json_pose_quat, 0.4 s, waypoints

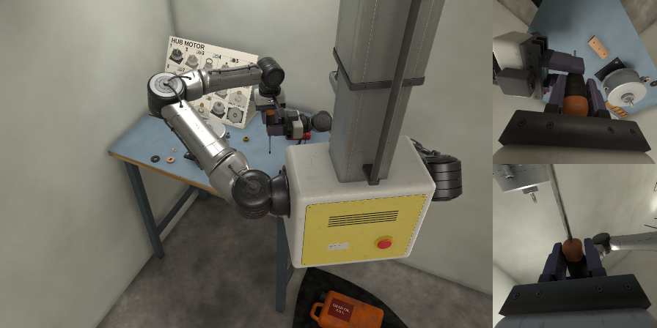R 450 140 1008, -2 100 0, -100 -2 0, 31. L 451 141 1048, 1 0 -100, -1 100 0, 29. Base. Camera -666 279 1922, 72 -3 -69, -9 -100 -4
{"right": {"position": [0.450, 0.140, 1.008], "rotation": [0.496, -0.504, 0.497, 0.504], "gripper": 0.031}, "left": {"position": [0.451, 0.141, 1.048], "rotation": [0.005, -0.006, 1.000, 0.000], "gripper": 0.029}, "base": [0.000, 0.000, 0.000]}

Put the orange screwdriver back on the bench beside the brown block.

{"right": {"rotation": [0.496, -0.505, 0.496, 0.503], "gripper": 0.025}, "left": {"gripper": 0.048}}
